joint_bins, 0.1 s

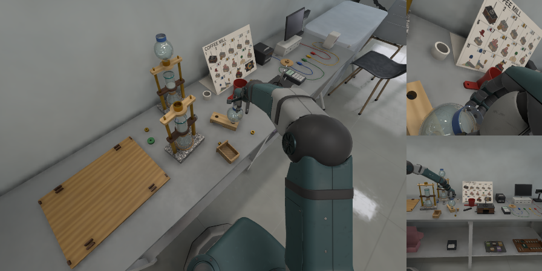R joints -52 47 77 19 0, 486 561 165, 0 0 -100, 62 78 0, 33, tips 15 21 125, 22 69 126, 4 69 126. Torso joints 629. Base. Head 50 57. Camera -15 227 788, 35 42 -84, 77 -64 0

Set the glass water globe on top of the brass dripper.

126 121 128 134 128 49 128 128 128 128 128 128 128 128 128 128 128 128 128 128 128
